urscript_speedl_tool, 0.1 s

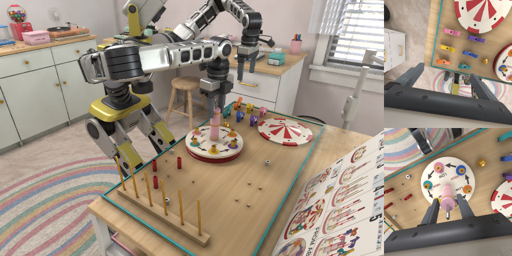R 80 379 774, 0 100 0, 72 0 69, 43. L 231 342 1063, 0 100 0, -56 0 -83, 110. Base. Camera 527, 0 50 87, 100 0 0

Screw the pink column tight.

speedl(in_tool([0.000, 0.000, 0.000, 0.02, 0.01, -2.08]), a=5) # right
rq_move(156) # right
speedl(in_tool([0.000, 0.000, 0.000, 0.00, 0.00, 0.00]), a=5) # left
rq_move(0) # left
set_base([0.000, 0.000, 0.00])
